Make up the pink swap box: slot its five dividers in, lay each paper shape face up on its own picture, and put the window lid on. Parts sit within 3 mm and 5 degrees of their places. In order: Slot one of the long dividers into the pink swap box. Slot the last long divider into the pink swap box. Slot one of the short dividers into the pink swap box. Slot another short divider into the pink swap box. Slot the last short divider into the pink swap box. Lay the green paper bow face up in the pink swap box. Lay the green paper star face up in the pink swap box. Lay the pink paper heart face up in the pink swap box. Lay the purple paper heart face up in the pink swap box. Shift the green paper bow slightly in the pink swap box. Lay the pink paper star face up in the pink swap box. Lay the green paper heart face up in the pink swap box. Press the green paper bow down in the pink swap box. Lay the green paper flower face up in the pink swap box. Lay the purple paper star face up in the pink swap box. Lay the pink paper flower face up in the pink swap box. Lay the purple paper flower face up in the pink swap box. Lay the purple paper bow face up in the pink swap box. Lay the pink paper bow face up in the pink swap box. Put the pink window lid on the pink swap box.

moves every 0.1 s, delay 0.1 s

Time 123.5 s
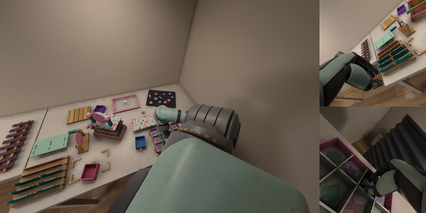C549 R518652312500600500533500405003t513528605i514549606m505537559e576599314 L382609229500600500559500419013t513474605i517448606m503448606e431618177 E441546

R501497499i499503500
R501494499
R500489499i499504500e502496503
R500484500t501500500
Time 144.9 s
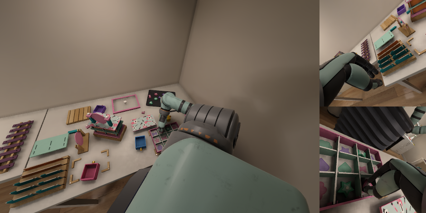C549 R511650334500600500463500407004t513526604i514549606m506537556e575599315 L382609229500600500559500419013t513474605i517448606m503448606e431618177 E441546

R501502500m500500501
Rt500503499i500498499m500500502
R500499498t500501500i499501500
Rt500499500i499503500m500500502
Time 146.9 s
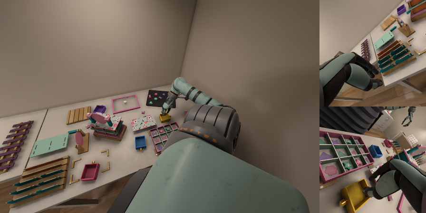C549 R519637361500600500422500437010t513524604i513555606m506537562e578591321 L382609229500600500559500419013t513474605i517448606m503448606e431618177 E441546

R511499535501519500500
R510498535501519500500
R510498534501519499500
R510499534501519499500
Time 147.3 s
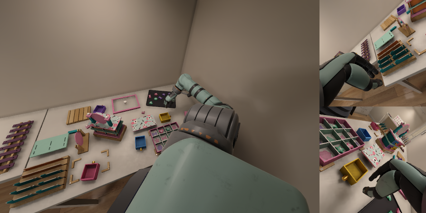C549 R523637375500600500409499459010t513524604i513555606m506537562e576591323 L382609229500600500559500419013t513474605i517448606m503448606e431618177 E441546

R510499535501519500500
R510498535501519500500e488502510
R510498534501519499500
R510498534501519499500
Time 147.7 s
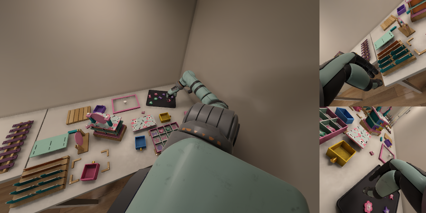C549 R527637391500600499401500487010t513524604i513555606m506537562e572590328 L382609229500600500559500419013t513474605i517448606m503448606e431618177 E441546

R511498535501519499500
R511499535501519500500
R510501534501519500500
R508507528501516499500
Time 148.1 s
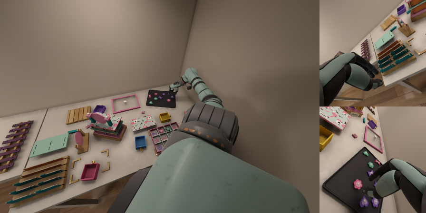C549 R533637409499600499402499519010t513524604i513555606m506537562e563587336 L382608229500600500559500419013t513474605i517448606m503448606e431618177 E441546

R506513522501512499500
R504513513501507499500
R502510505501503499500
R501505500
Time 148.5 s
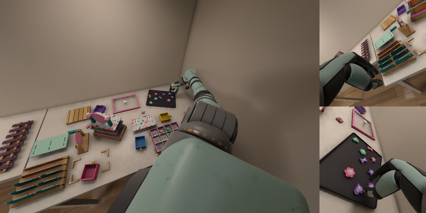C549 R535642415500600499405500531010t513524604i513555606m506537562e558586340 L382608229500600500559500419013t513474605i517448606m503448606e431618177 E441546

hold
hold
hold
R499505498500499500500
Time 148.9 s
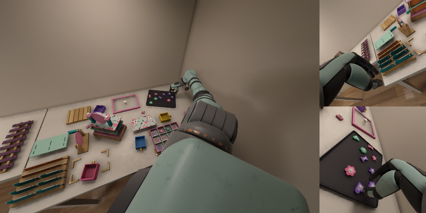C549 R535643416500600500405500531010t513524604i513555606m506537562e557586340 L382608229500600500559500419013t513474605i517448606m503448606e431618177 E441546

R499511498501498500500
R500514498501497500500
R500514498
R500510498500499500500
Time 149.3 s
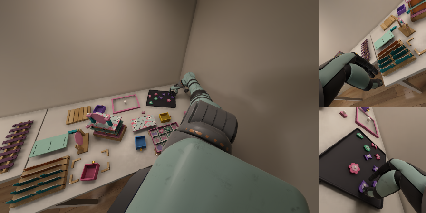C549 R535649415500600501404500528010t513524604i513555606m506537562e553587341 L382608229500600500559500419013t513474605i517448606m503448606e431618177 E441546

R500506498
hold
R501500498500500499500
hold
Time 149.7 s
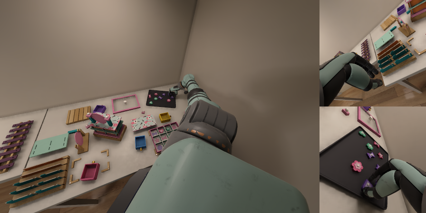C549 R534652416500600501404500528010t512524604i513555606m506537562e550586344 L382609229500600500559500419013t513474605i517448606m503448606e431618177 E441546

hold
R500499499t501502501i500497500
Rt500504501i500495500
Ri500494500
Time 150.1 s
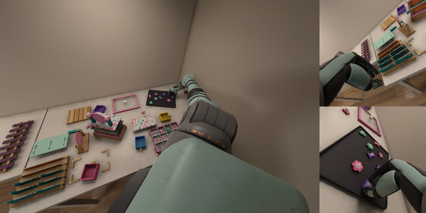C549 R534652416501600500404501527008t513524605i513554606m506537562e550586344 L382609229500600500559500419013t513474605i517448606m503448606e431618177 E441546

Rt500506500i500494500
Rt500507499i500493499
Rt500508499i500498499
Rt501506498i501495498
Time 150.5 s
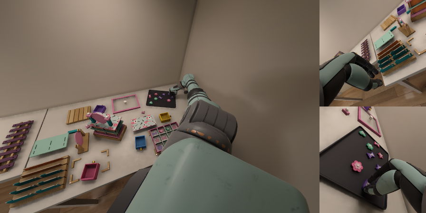C549 R534652416501600501404500527004t512527605i513549606m506537562e550586344 L382609229500600500559500419013t513474605i517448606m503448606e431618177 E441546

Rt501510497i501491497m500500498
Rt501511496i502488496m500500497
hold
Rm500500497
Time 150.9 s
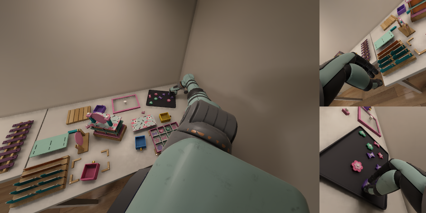C549 R534652416501600501404500527003t512527605i513550606m506537560e550586344 L382609229500600500559500419013t513474605i517448606m503448606e431618177 E441546

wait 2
R501496499m500500497
R501492499
R501484499t501510497i502490497
R500478498t501507498i501493498m500500498
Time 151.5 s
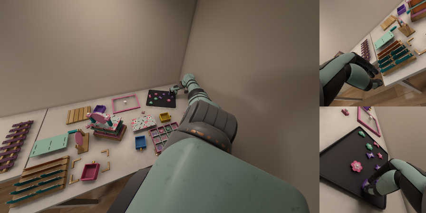C549 R535651415501600500404501528003t512528605i513550606m506537556e551586343 L382609229500600500559500419013t513474605i517448606m503448606e431618177 E441546

R500481497m500500499
R500487498m500500501
R500493498
hold
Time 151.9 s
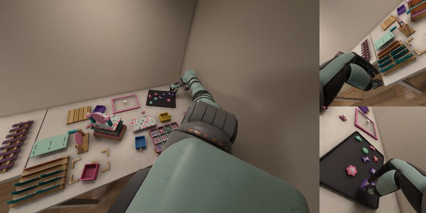C549 R534644415501600501404501528003t513528605i513550606m506537555e556586341 L382608229500600500559500419013t513474605i517448606m503448606e431618177 E441546

R500498499
hold
R500497498
R501493495500498500500
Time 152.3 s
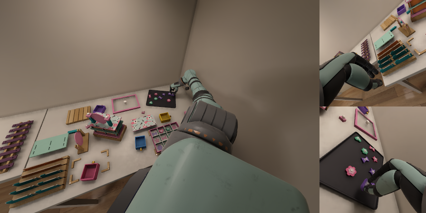C549 R534643415501600500404500528003t513528605i513550606m506537556e556586340 L382608229500600500559500419013t513474605i517448606m503448606e431618177 E441546

R501488491500496500500
R501484484500492501500
R501484476500488501500
R501489469500485500500
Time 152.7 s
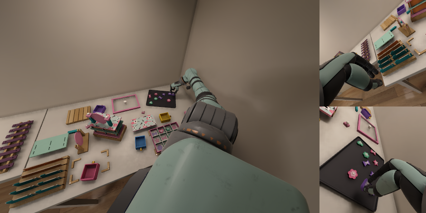C549 R535639412500600500402500521003t513528605i513550606m506537556e561587338 L382608229500600500559500419013t513474605i517448606m503448606e431618177 E441546

R501495464500482500500t500508498i501492498
R502498461499481501500t501509498i502491498
R502498461499481501500t501510497i502490497m500500499
R501499462499480500500i502489496m500500498
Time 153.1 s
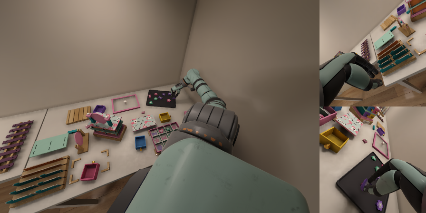C549 R535637397500600501400500496003t512528605i513550606m506537556e570589330 L382608229500600500559500419013t513474605i517448606m503448606e431618177 E441546

R501499462499480500500t501511497
R501499462499481501500m500500498
R501499462499481501500m500501498
R501499461499480500500
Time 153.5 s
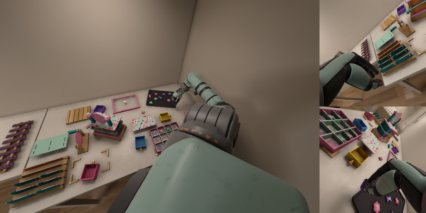C549 R535637379500600501407500463003t512527605i514549606m506537554e579589321 L382608229500600500559500419013t513474605i517448606m503448606e431618177 E441546

R501499461499480500500
R501499462499481500500
R501499462499481500500
R501499462499480501500
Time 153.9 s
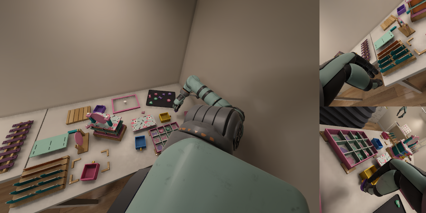C549 R536637364500600501419501441004t512527605i514549606m506538553e584588316 L382608229500600500559500419013t513474605i517448606m503448606e431618177 E441546

R501499462499480501500e509499486
R501498461499480500500
R501499462500481500500
R501500464500482500500
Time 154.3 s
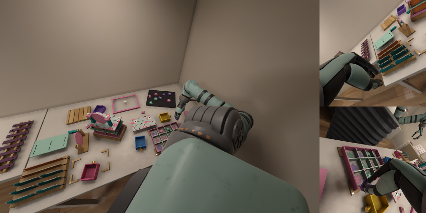C549 R536637346500600501444501417004t512527605i514549606m506538553e589587308 L382609229500600500559500419013t513474605i517448606m503448606e431618177 E441546

R501502467499483500500
R501509474499486500500
R500516481499491500500t501510497i501491497
R500520489499495500500t501507498i501493498m500499501e494516490
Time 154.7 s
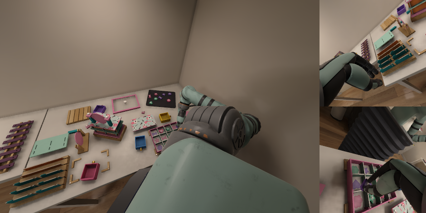C549 R536639334500600501462501407004t512527605i514549606m506538553e591587305 L382609229500600500559500419013t513474605i517448606m503448606e431618177 E441546

R500520495i501494498m500499502
R500516498500499500500m500499503
R500510499
R500504499
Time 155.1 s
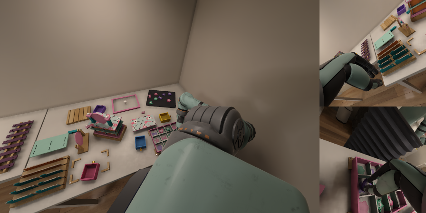C549 R536648331500600500467500406003t513527605i514549606m506537555e588593302 L382609229500600500559500419013t513474605i517448606m503448606e431618177 E441546

R500500499
hold
hold
R500500499
R500502500
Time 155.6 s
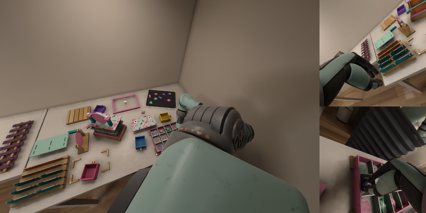C549 R536649331500600500467500406003t513527605i514550606m506537556e588594301 L382609229500600500559500419013t513474605i517448606m503448606e431618177 E441546

R499503500
R499502500m500500501
R500501499t500505499i500496499m499500502
Rt500501499i499500499m499501503
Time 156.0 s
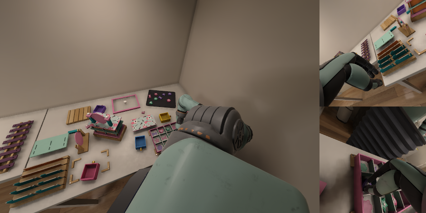C549 R536651332500600500467500406003t513527605i514550606m506537556e587595301 L382609229500600500559500419013t513474605i517448606m503448606e431618177 E441546

Rt500498499i499503499m500501503
Rm500501503
Ri500503500m500500502
R500497500
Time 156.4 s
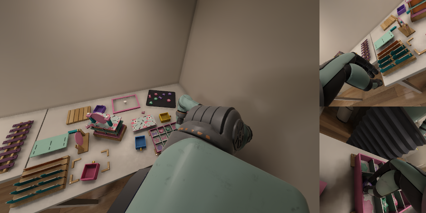C549 R536651332500600500467500406006t512526604i513552605m505538560e587595301 L382609229500600500559500419013t513474605i517448606m503448606e431618177 E441546

R500494500m500499501
R500489499
R500481498
R499475498t500502500i500498500m500499501e508487504
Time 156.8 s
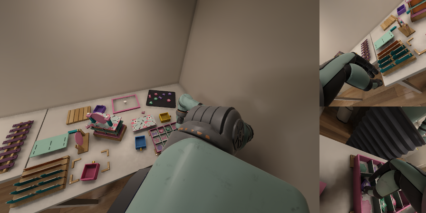C549 R536649332500600500467500406007t512526604i513553605m505537561e588594302 L382609229500600500559500419013t513474605i517448606m503448606e431618177 E441546

R497474495500497500500t500504500i500496500
R493476492500492500500i500495500
R489484487500487500500t500504500i500495500
R486491483500484500500t500503500i500495500
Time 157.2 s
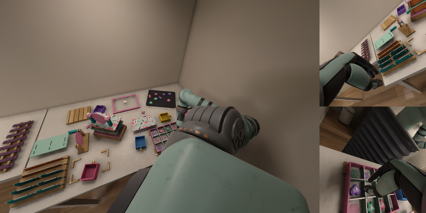C549 R535639330500600501473501404002t513529604i513550605m505536562e591587305 L382609229500600500559500419013t513474605i517448606m503448606e431618177 E441546

R485495481499483501500t500503500i501495500
R484498481499483501500t500504500i501495499
R484499481500482500500e488505515
R484499481500482500500t500504500e486506516
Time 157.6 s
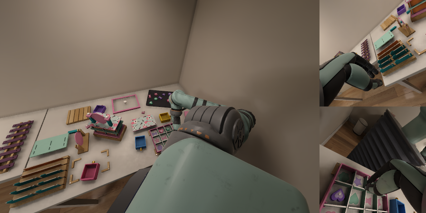C549 R527637321500600500502500400000t513533604i514543605m505536562e587586313 L382609229500600500559500419013t513474605i517448606m503448606e431618177 E441546

R484499481499483500500t500501500i499500500e485505517
R485501482500483500500t501505498i501495498m500500499
R488507485500486501500t501504499i501495499m500500498
R491513488499489501500m500500497
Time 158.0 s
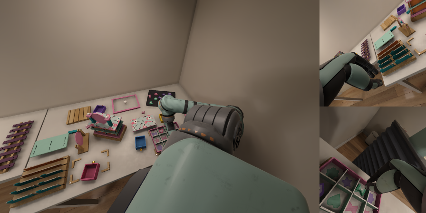C549 R520638313500600501528501404000t513534604i514543605m505536562e580590320 L382609229500600500559500419013t513474605i517448606m503448606e432618177 E441546

R495513493499494500500t500503499m500500497
R499509496500498500500t500505498i500495498
R500504498m500500498
hold
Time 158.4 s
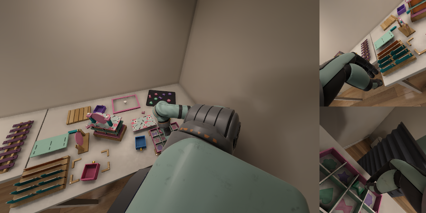C549 R518644311500600500536500407000t513534604i514542605m505536559e577593319 L382609229500600500559500419013t513474605i517448606m503448606e432618177 E441546

Rt501505499
Rt501504499i501496499
R501499499
R501502499
R501505499
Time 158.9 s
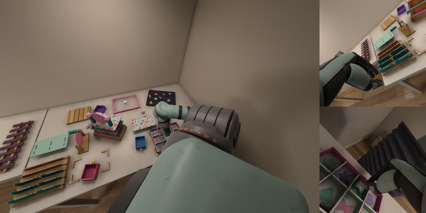C549 R518644311500600500536500407000t513534604i514543606m505536558e577594319 L382609229500600500559500419013t513474605i517448606m503448606e432618177 E441546

R501508499
R501510499
R501510499e498510490
R501509499
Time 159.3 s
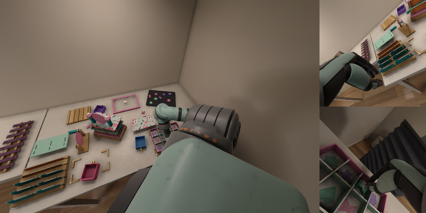C549 R519649311500600500535500406000t513534604i514543605m505536558e577597315 L382609229500600500559500419013t513474605i517448606m503448606e432618177 E441546

R500505500t500503499
R500501500i500497499
R500500500
R499499501t500504498
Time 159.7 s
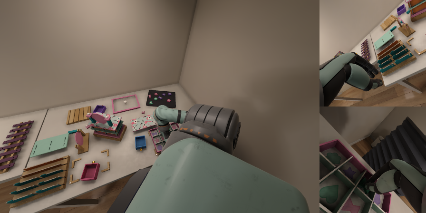C549 R519651311500600500536500407000t512533605i514542605m505536558e576599314 L382609229500600500559500419013t513474605i517448606m503448606e431618177 E441546

Rt501507497i502494497m500501499
Rt501505498i501496498
R501499499t501506498i501496498
Rt501506499i500498499
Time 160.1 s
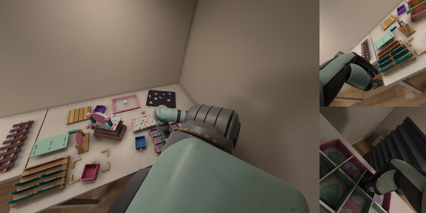C549 R518651312500600500535500407000t512533604i515541605m505537557e576599315 L382609229500600500559500419013t513474605i517448606m503448606e432618177 E441546

Rm500500501
Rt501507499i500498499
R500498499t501506499i500499500m500499502
R500494499i499500500m500499503
R501488499t500505499i499501500
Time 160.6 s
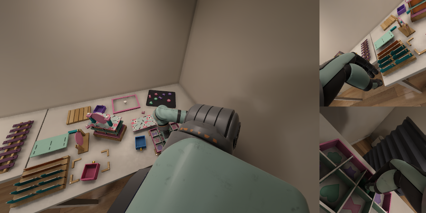C549 R518651311500600500535500406000t512533605i515541605m505537558e576599315 L382609229500600500559500419013t513474605i517448606m503448606e432618177 E441546

R501481499t501510498i501494498
R500475499500502500500t501510497i501493497m500500499
R500475500500506500500t501506498i500496499m500501500e506487508
R500480500500510500500t501499499i499502500m500500501
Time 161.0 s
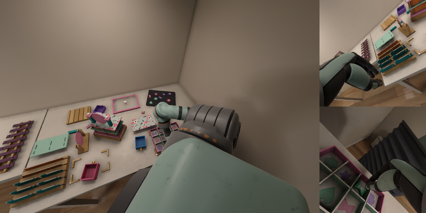C549 R518642311500600500533500406000t512535605i514543605m505536560e578592319 L382609229500600500559500419013t513474605i517448606m503448606e431618177 E441546

R500494500500511500500t501494500i499506500m500500503
R500508499500510500500t501494500i499506500
R500512499500506500500
R500510499500502500500
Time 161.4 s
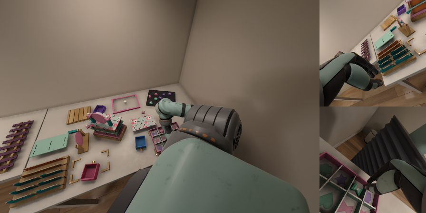C549 R518642311500600500518500402000t513530605i513548605m505536562e580594315 L382609229500600500559500419013t513474605i517448606m503448606e431618177 E441546

R500505499i500501500
hold
hold
hold
R500502500
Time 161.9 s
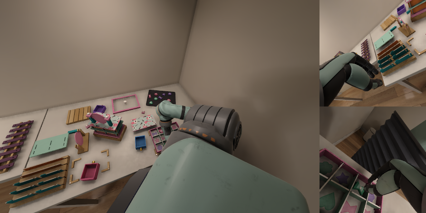C549 R518644311500600500518500402001t513529605i513550606m505537562e580595315 L382609229500600500559500419013t513474605i517448606m503448606e431618177 E441546

R500506500
R500510499
R500513499
R500513499e496511490
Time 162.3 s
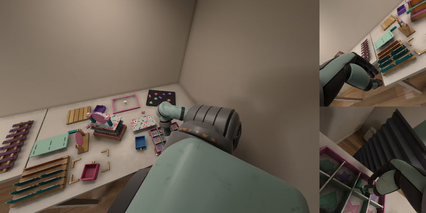C549 R518647312500600500518500402001t513529605i513550606m505537562e579596313 L382609229500600500559500419013t513474605i517448606m503448606e431618177 E441546

R500510499e496510490
R500505499
hold
hold
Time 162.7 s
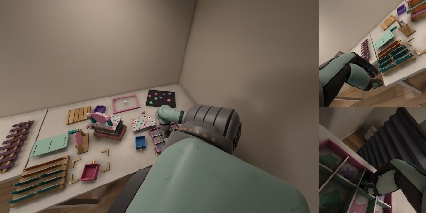C549 R518652312500600500518500402001t513529605i513549605m505537562e578600310 L382609229500600500559500419013t513474605i517448606m503448606e431618177 E441546

Rt500504500i500497500
Rt500506500i500495500
Rt500506500i501495500
Rt500504499i500497499
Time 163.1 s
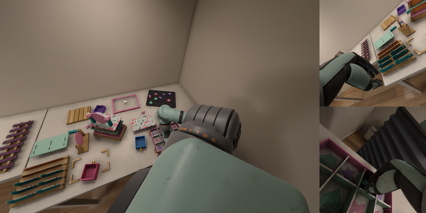C549 R518652312500600500518500402000t513531605i513548606m505537562e578600310 L382609229500600500559500419013t513474605i517448606m503448606e431618177 E441546

R500499499500499500500m500500498
R501500500500496500500
R502499500500492500500m500500498
R502499499500491500500
